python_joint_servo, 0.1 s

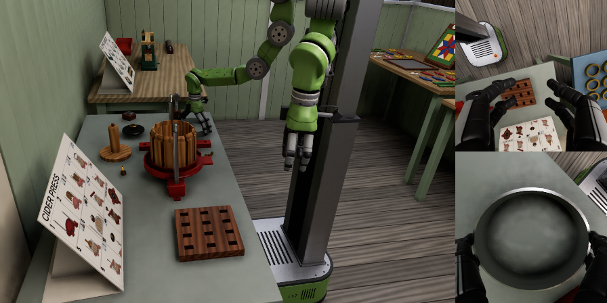R joints 28 -7 23 63 152 94 -6, 392 -366 16, 0 -1 -100, -64 77 -1, 126, tips 19 -90 136, 18 91 135, -18 92 135, -18 -91 136. L joints 62 -28 93 52 113 157 -56, 259 533 343, 1 0 -100, 28 96 0, 50, tips 18 33 147, 18 -33 147, -18 -33 147, -18 33 146. Torso joints 834. Base. Camera 591 1223 765, -20 -85 -48, -98 20 6
right.servo_j([0.494, -0.122, 0.395, 1.104, 2.646, 1.635, -0.105])
right.gripper.move(0.126)
right.move_thumb(0.019, -0.090, 0.136)
right.move_index(0.018, 0.091, 0.135)
right.move_middle(-0.018, 0.092, 0.135)
right.move_ring(-0.018, -0.091, 0.136)
left.servo_j([1.086, -0.491, 1.618, 0.903, 1.969, 2.734, -0.976])
left.gripper.move(0.050)
left.move_thumb(0.018, 0.033, 0.147)
left.move_index(0.018, -0.033, 0.147)
left.move_middle(-0.018, -0.033, 0.147)
left.move_ring(-0.018, 0.033, 0.146)
torso.move(0.834)
base.move(0.000, 0.000, 0.000)

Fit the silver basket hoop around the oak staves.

right.servo_j([0.494, -0.122, 0.395, 1.103, 2.646, 1.637, -0.107])
right.move_thumb(0.019, -0.067, 0.146)
right.move_index(0.018, 0.053, 0.148)
right.move_middle(-0.018, 0.055, 0.149)
right.move_ring(-0.018, -0.056, 0.149)
left.move_middle(-0.018, -0.033, 0.146)
